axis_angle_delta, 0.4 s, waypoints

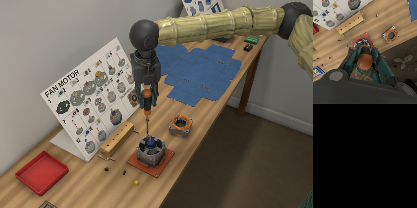R 674 -317 255, -1 0 -100, -73 -69 1, 27. Camera 277 323 921, 36 -64 -68, -87 -50 0

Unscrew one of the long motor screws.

position: 0.0 0.0 0.1; rotation: -0.01 0.00 -1.00 48.3; gripper: 0.0
